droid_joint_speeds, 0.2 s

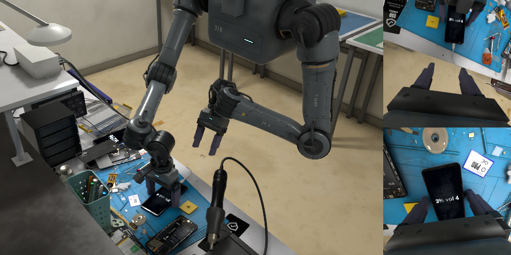R joints 35 -7 -45 57 -81 -71 -71, 431 58 16, 1 0 -100, 23 -97 0, 92. L joints 0 19 -59 126 -60 -110 -51, 233 33 104, 46 8 -88, 18 -98 0, 60. Torso joints 469. Base. Camera 946 801 910, -53 -63 -57, -76 64 1

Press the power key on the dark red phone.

[0.01, 0.00, -0.01, 0.00, 0.00, 0.01, 0.01, 0.02, 0.00, 0.00, 0.00, 0.00, 0.00, 0.00, 0.00, 0.36, 0.000, 0.000, 0.000, 0.00]
